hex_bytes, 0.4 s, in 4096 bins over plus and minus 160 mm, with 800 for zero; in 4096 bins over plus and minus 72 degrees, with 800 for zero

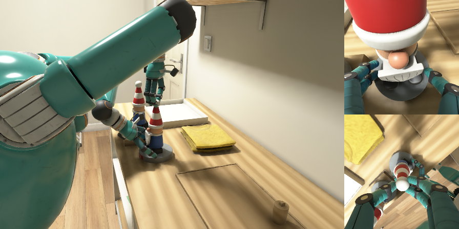R -51 281 869, -1 100 0, -41 0 -91, 16, tips 0 -17 145, 12 19 146, -12 14 146. L -66 459 859, 70 68 21, 20 10 -98, 92, tips 0 56 146, 12 -54 147, -12 -53 147. Base. Camera 499, 1 35 93, 100 -3 0

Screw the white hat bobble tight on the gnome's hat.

80D7FE8058037FFCF0FC78008008008008008008008008008008008008008008006238008008008008008008007F07FF800800800
